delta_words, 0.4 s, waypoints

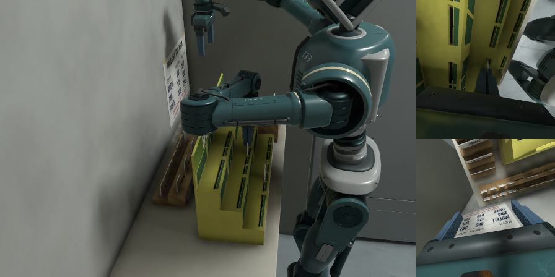R -39 575 1460, 1 100 0, -27 0 -96, 110. L 83 759 1101, -1 100 0, 98 1 -19, 2. Base. Camera 922, -3 56 83, 100 6 0

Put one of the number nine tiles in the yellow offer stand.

R right 0 L down 3 tipaway 0 close 2 B500500500
